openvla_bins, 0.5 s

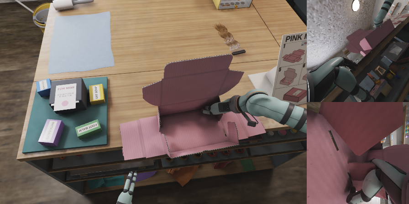R 238 30 864, -8 2 100, -99 13 -8, 29, tips 13 11 91, 13 69 92, 5 37 63. L -75 296 745, 17 -28 94, -16 94 31, 81, tips 13 10 104, 17 -89 104, 3 -84 106. Base. Camera 1606, 1 -54 -84

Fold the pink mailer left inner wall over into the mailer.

128 128 128 125 129 127 102 127 128 129 128 128 128 128 128 128 127 122 143 134 130 127 255 128 128 128 128 128 128 128 128 128 128 128 128
